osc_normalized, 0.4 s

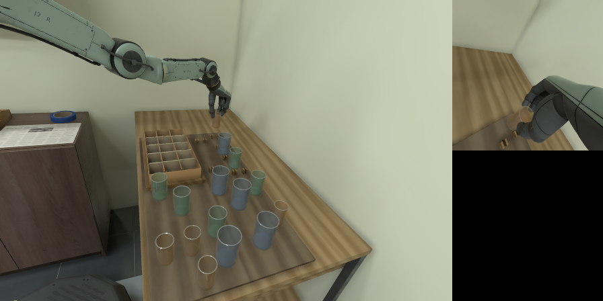R 838 -297 934, 0 0 -100, 94 -33 0, 35, tips 20 28 149, 31 82 150, 8 82 150, -13 51 68. Base. Camera -159 -619 1331, 84 21 -50, 30 -95 10

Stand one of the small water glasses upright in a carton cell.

[-0.027, 0.022, 0.029, 0.000, 0.000, -0.014, 0.64, 0.000, 0.000, 0.000, 0.000, 0.000, 0.000, 0.000, 0.000, 0.000, 0.000, 0.000, 0.000, 0.000, 0.000, 0.000]
